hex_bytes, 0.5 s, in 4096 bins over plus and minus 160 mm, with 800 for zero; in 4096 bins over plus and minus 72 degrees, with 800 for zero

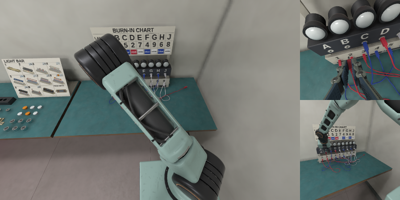R -269 531 653, -3 80 60, 100 -1 6, 11. Camera 708, 0 77 64, 100 0 0

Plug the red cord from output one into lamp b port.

86380989B7F780A805F5D
